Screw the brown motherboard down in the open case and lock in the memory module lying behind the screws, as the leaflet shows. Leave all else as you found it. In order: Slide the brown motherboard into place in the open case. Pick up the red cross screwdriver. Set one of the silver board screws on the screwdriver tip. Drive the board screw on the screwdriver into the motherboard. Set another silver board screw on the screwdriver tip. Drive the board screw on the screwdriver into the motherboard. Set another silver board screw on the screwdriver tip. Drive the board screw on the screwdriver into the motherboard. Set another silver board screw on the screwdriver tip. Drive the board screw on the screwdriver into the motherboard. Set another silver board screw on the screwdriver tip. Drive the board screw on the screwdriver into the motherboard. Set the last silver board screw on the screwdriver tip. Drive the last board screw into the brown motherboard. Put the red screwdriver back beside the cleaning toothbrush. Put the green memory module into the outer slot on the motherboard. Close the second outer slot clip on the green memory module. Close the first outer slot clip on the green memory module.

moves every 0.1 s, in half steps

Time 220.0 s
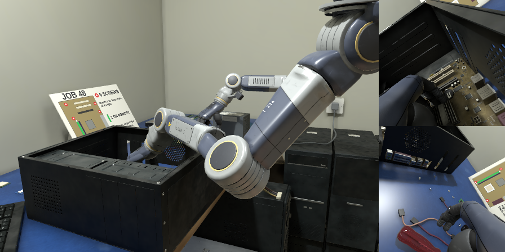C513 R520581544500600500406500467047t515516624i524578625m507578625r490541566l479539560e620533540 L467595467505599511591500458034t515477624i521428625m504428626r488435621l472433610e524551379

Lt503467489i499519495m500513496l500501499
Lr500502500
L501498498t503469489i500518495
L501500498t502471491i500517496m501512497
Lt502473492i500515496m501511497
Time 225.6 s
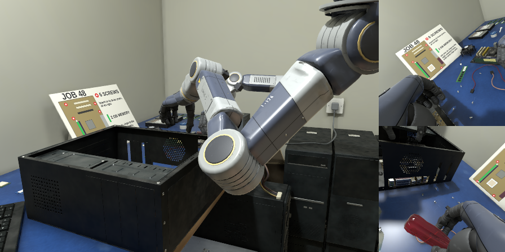C513 R523576535504595468403496478022t515528624i525567626m507564625r490542556l478542551e621535540 L497553482497595532564526427052t515487625i521420626m504420625r487420621l472417609e521547376

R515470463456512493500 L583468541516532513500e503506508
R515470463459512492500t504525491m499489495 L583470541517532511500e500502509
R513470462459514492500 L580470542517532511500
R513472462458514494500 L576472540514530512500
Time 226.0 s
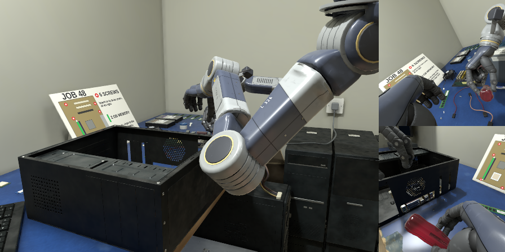C513 R526569526504579439401496489022t515528624i524567625m506564624r490543556l478542551e623539538 L515546492497590543541541419052t515487625i521420626m504420625r487420621l472417609e522548379

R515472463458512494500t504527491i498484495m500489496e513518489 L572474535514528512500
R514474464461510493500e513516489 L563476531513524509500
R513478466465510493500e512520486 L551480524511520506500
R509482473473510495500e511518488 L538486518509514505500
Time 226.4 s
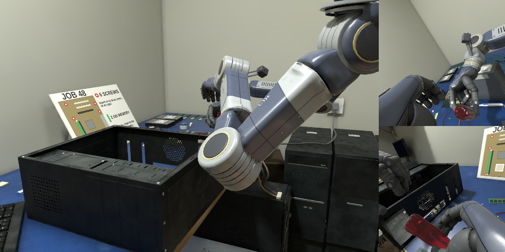C513 R529563518501559419400500499022t515528624i524566625m507564625r490543556l478542551e626543535 L528541499499586551524550417052t515487625i521420626m504420625r487420621l472417609e521548383

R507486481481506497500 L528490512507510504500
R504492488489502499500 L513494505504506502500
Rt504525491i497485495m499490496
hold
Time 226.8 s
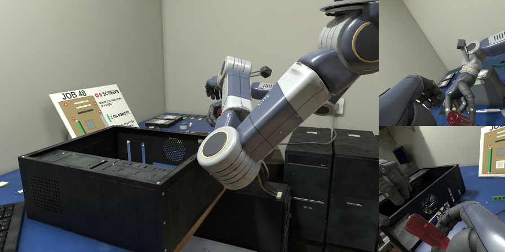C513 R529562516500553415400500500022t515528624i524567625m506564625r490543556l478542551e628545533 L530540501500585553520552417052t515487625i521420626m504420625r487420621l472417609e521548384

R501498498500500500500
hold
hold
Rt504526491i498484495m500489496 L501514507
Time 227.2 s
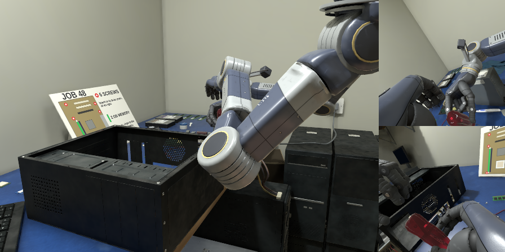C513 R529562516500553415400500500022t515528624i523567625m506564625r490543556l478542551e628545533 L530541501500585553521552417052t515487625i521420626m504420625r487420621l472417609e521548384

L501530516503502499500
L502538522504502497500
L501538521504502497500
L501532516504502497500
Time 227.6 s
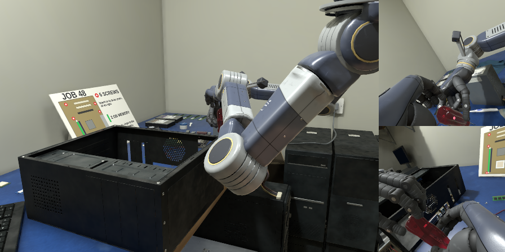C513 R529562516500553415400500500022t515528624i523567625m506564625r490543556l478542551e628545533 L530549506503584555520553418052t515487625i521420626m504420625r487420621l472417609e524551385

L501524512504500497500
Rt503525491i499485495m499490496 L502512505
hold
hold
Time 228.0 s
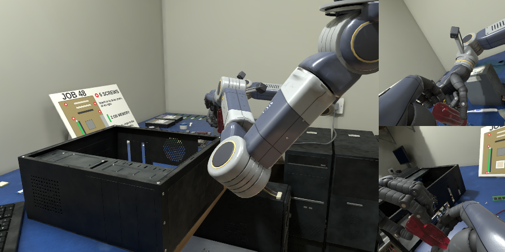C513 R529562516500553415400500500022t515528624i524566625m506564625r490543556l478542551e628545533 L530552508503583556521554418052t515487625i521420626m504420625r487420621l472417609e526553385

hold
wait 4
Rt503524492m500491496 Lt500491500i500508500m500508500r500508500l501510500
Lt500487500i500512500m500512500r500512500l501514500
Lt500487500i500512500m500512500r500512500l500513500
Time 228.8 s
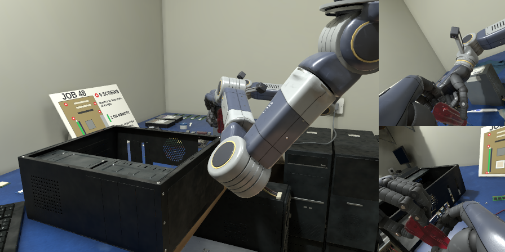C513 R529562516500553415400500500022t514528624i524566625m506564625r490543556l478542551e628545533 L530552507503583556521554418034t515478625i521429626m504429625r487429621l473428609e526553385

Lt500495500i500505500m500504500r500506500l500505500
Lt500489497i500507498m500503499r500506500l500504500
Rt504525491 Lt502474491i500515496m500506498
Lt504461482i500522492m501511496
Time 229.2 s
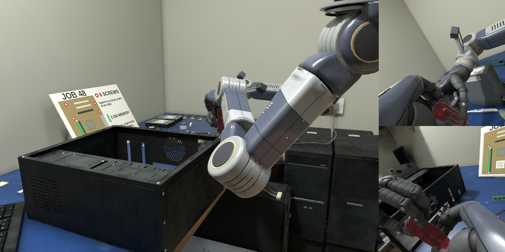C513 R529562516500553415400500500022t515528624i524566625m506564625r490543556l478542551e628545533 L530552508503583556521554418025t515471624i521431625m504432625r487436621l472433609e526553385

Lt505461482i499524492m501511496
Li499527490m501513495r500502500l500503500
Lt505463482i498527490
hold
